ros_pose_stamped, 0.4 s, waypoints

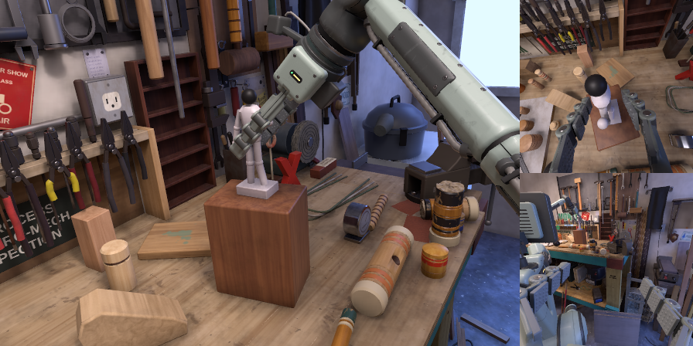R 305 -335 157, 39 92 -7, 89 -39 -22, 116. L 401 661 261, 42 55 -72, 80 -60 0, 56. Camera -138 701 419, 93 -8 -37, -11 -99 -8
right_pose: {position: {x: 0.3054, y: -0.3349, z: 0.1567}, orientation: {x: -0.651, y: -0.333, z: -0.522, w: 0.439}}
right_gripper: {position: 0.1160}
left_pose: {position: {x: 0.4010, y: 0.6615, z: 0.2612}, orientation: {x: -0.829, y: -0.415, z: -0.335, w: 0.167}}
left_gripper: {position: 0.0563}

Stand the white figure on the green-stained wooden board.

right_pose: {position: {x: 0.3054, y: -0.3348, z: 0.1566}, orientation: {x: -0.651, y: -0.333, z: -0.522, w: 0.439}}
left_pose: {position: {x: 0.4009, y: 0.6612, z: 0.2616}, orientation: {x: -0.831, y: -0.411, z: -0.336, w: 0.166}}
left_gripper: {position: 0.0163}
